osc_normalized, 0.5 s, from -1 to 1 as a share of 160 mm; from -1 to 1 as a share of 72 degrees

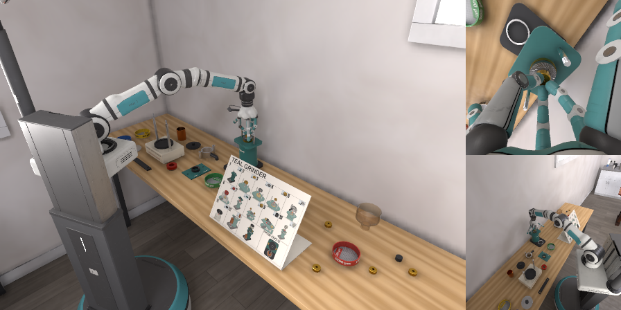R 631 -459 213, 1 -1 -100, 65 -76 1, 7, tips 0 -12 148, 113 -37 129, 7 9 147, -7 9 147, -113 -36 129. Base. Camera -813 -1011 983, 79 35 -51, 39 -92 -4

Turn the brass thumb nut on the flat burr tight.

[0.000, 0.002, 0.004, 0.004, 0.003, 0.715, 0.92, 0.000, 0.000, 0.000, 0.000, 0.000, 0.000, 0.000, 0.000, 0.000, 0.000, 0.000, 0.000, 0.000, 0.000, 0.000, 0.000, 0.000, 0.000]
